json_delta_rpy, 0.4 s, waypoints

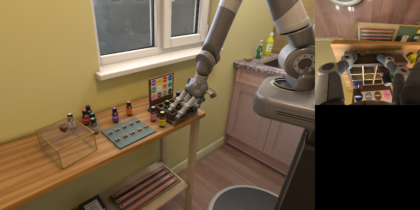R 452 72 46, 22 2 -97, 28 96 8, 53, tips 0 -40 176, 30 125 157, 0 36 178, -30 123 159. Base. Camera 64 930 543, 51 -73 -45, -83 -56 -1

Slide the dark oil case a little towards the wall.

{"arm": {"position": {"x": 7.9, "y": -1.0, "z": 5.0}, "rotation": {"roll": 0.0, "pitch": -0.6, "yaw": -0.2}, "grip": 0.36, "thumb": {"thumb_x": 0.0, "thumb_y": 0.0, "thumb_z": 0.3}, "index": {"index_x": 0.0, "index_y": 0.1, "index_z": -0.1}, "middle": {"middle_x": 0.0, "middle_y": 2.1, "middle_z": 0.0}, "ring": {"ring_x": 0.0, "ring_y": 2.2, "ring_z": -1.5}}, "base": {"forward": 0.1, "left": 0.0, "turn_left": 0.0}}
